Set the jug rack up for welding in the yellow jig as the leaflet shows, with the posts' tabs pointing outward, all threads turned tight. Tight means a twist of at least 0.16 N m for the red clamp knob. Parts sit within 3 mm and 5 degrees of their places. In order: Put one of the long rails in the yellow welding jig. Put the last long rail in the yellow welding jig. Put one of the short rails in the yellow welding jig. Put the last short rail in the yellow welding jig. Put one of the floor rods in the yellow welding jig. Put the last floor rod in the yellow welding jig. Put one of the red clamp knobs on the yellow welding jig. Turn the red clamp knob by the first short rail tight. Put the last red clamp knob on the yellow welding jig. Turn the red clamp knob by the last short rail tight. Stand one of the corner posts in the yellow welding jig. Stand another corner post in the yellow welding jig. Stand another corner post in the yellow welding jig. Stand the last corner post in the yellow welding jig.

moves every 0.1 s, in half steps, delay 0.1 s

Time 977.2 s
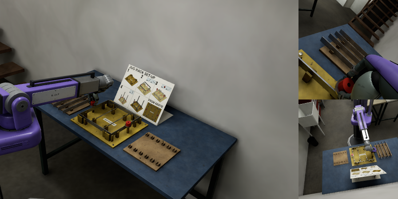C530 R427756667500600499419500558024t516527622i522566623m504566623r487560620l473561608e436702635

R498498499500538500500m501492497
R500498500502526501500t503527489
R501498498
R501498498
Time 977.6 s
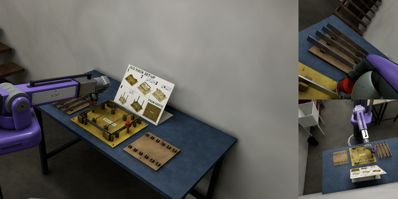C530 R427756667500600499435500576023t515527622i521565623m504566622r487560620l473561608e432702630

hold
hold
R501498498501516498500
R501498498500530500500
R501498498500538500500
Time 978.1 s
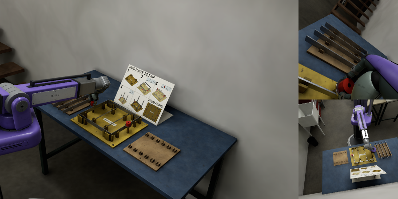C530 R427756667500600500438500579023t515527622i521565623m504566622r487560620l473561608e431701629

R500498500500538500500
R501498498501526498500
R501498498t505528489
hold
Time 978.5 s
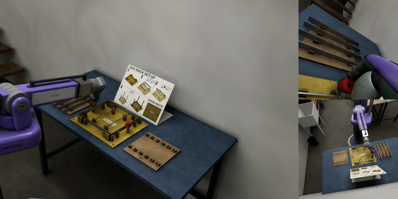C530 R426756667500600500458500591023t514527622i521565623m504566622r487560620l473561608e426701625

hold
Rt502515496i499492498m500496499
Rt499500500i500499500m500501500
R501496498t500499500i500501500r500501500l500501500
Rm500501500
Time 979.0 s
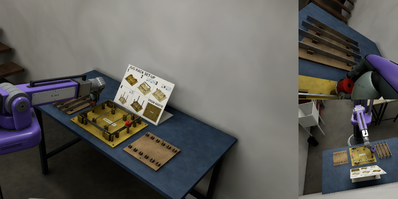C530 R427756667500600500459500591025t514526622i521566623m504566623r487560620l473561608e426701625

Rt500500499i500501500m500501500r500502500l500502500
Rt500500499m500501500r500502500l500502500
Rt500496500i500505500m500505500r500506500l500506500
Rt500493500i500511499m500508500r500511500l500511500
Rt500495500i500509499m500506500r500512500
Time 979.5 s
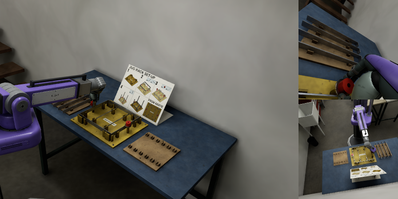C530 R427756668500600500459500591032t514523622i521570624m504570623r487565620l473566608e426701625

Rt500498500i500504499
Rt501501500i500499500l500504500
Rl500503500
hold
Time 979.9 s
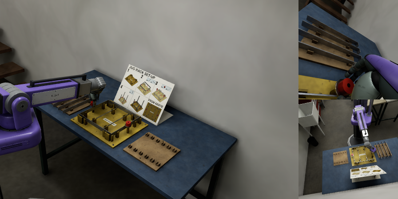C530 R427756668500600500459500591041t515520622i521576623m504575623r487575620l473575608e426701625

Rt500501500
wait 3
R499500497499494502500
R499500497499456502500
R501500498500412500500
R503498499502386501500
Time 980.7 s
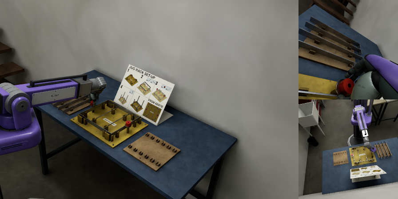C530 R426756667500600499450501587039t515521622i521575623m504575623r487575620l473577607e428701626

R503498499501380503500t500501500i500497500m500498500r500498500l500498500
R502498496499380502500t500505500i500494500m500495500r500494500l500495500
R501496498499388502500i500494500
R501496498499426502500t500504500i500494500m500495500r500494500l500495500
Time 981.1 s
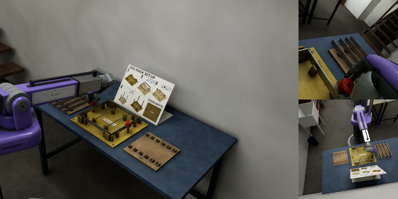C530 R427757667500600500403500525036t515522622i521572623m504573623r487573620l473574607e439702644

R501496498t500504500i500494500m500495500r500494500l500493500
Rt500499500i500494499m500495500r500494500l500493500
Ri500498500m500495500r500494500l500494500
Rt500502500i499496500m500500499r500495500l500495500
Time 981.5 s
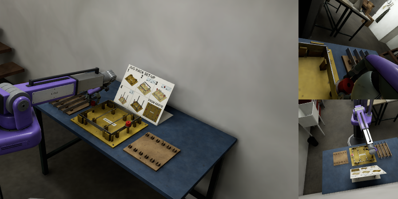C530 R427756667499600500400499493027t515525622i521567623m504567623r487565620l473567607e440702653

Rt501513497i499491499m500498499
Rt502521494i499486497m500495498
hold
R501498498500498500500t501520494i499485497m500493498r500499500l500499500
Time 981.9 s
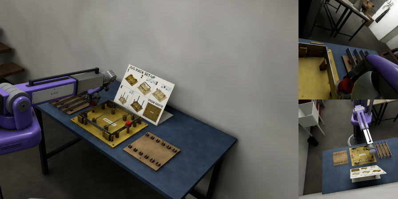C530 R427756667499600500400499493024t516527622i521566623m504566623r487560620l473562607e440702653

hold
R501498498500518500500t501520493
R498498499501560498500t502523492i499484496m501493498
R498498499501596498500t502526490i499482495
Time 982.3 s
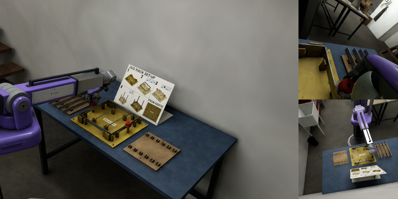C530 R427756667499600499400499501024t515527622i521566623m503565623r487559620l473561607e440702652

R498498499500612500500t503527489m501492497
R500498500500612500500
R500498500501612498500
R498498499503600499500
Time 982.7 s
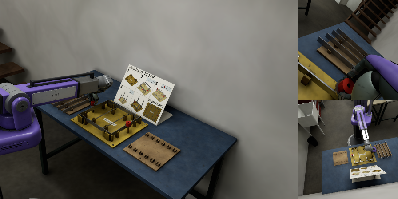C530 R427756667500600499427501569024t515527622i521565623m504565623r487559620l473561607e435702635

R499498497503574499500
R501498498500494500500
hold
hold
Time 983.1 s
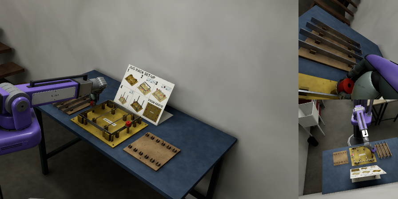C530 R427756668499600499449500586024t515527622i521565623m504566623r487559620l473561607e427701626

R499498497
R499498497500498500500
hold
R499498497500512500500
R499498497500528500500
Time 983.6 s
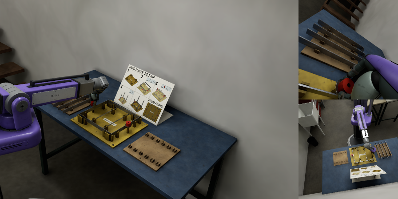C530 R427756668499600499446500584023t516527622i521566623m504565623r487559620l473561607e429701627

R498498499500536500500
R500498500500538500500
R500498500501528498500
hold
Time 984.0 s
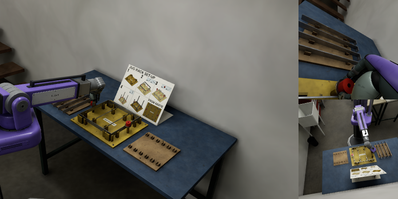C530 R427756668499600499467501595023t514527622i521565623m504566623r487559620l473561607e425701624

hold
R501498498500500500500
hold
R501498498500506500500
R501498498500520500500
R501498498500532500500
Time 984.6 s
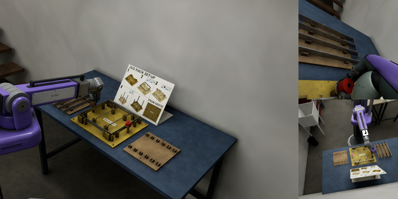C530 R427756668500600499472501596023t514527622i521565623m504566623r487559620l473561607e423701623

R500498500500540500500
R498498499500534500500
R498498499501520498500
R501498498
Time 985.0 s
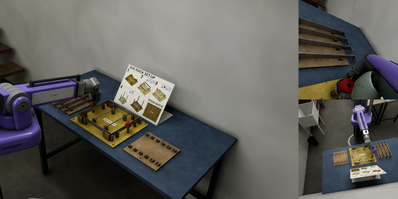C530 R426756668499600499495501600023t514527622i521565623m504566623r487559620l473561607e417701621

R501498498500502500500
hold
hold
Rt505523492i500485497m500493498
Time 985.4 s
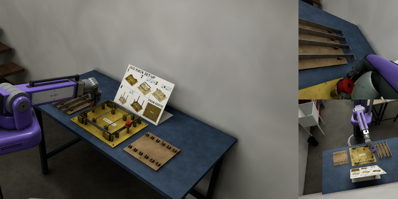C530 R427756668500600499498501600024t514527622i522565623m504566623r487559620l473561607e416701620

Rt502510497i500494499m500497499
R501496498t500499500i499500500m500501500
Ri499501500r500501500l500501500
Ri499501500m500501500r500502500l500502500
Rt500500499i500501500m500501500
Rt500499500i500503500m500503500r500503500l500503500
Rt500495500i500510500m500506500r500507500l500508500
Rt501494500i500510499m500507500r500509500l500513500
Rt501496500i500506499r500509500
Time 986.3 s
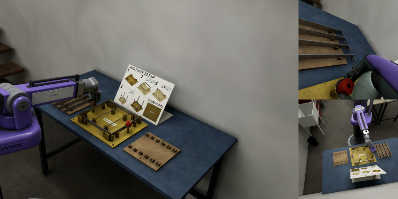C530 R427756668500600499498501600032t514523622i521570624m504570623r487563620l473565608e416701620

Rt501499500i500501499m500502500r500508500
Ri500498499l500502500
Rt500501500l500501500
hold
